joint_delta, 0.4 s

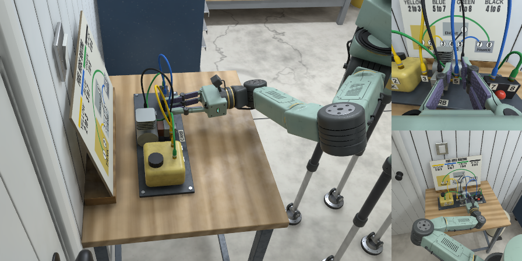R joints -40 104 113 140 6 -85 64, 740 -177 84, 97 -22 -7, -22 -98 2, 20. Torso joints 589. Base. Camera 1091 603 845, -34 -62 -70, -90 44 5

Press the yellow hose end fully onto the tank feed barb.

R512497464533430431516500 B500500500
